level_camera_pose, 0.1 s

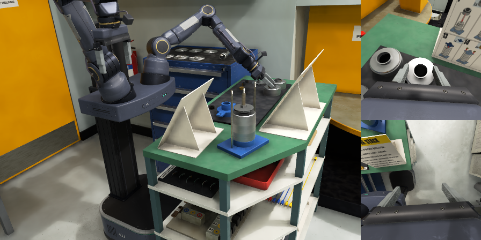R -228 236 984, 0 100 0, -54 0 -84, 110. L 451 538 1567, 70 68 -21, -29 0 -96, 62. Base. Camera 1453, -3 42 91, 100 7 0
R443559496500600500446500416110 L613635642570568479471500404062 B500500500

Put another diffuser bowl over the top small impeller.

L613635642570568479471500404022
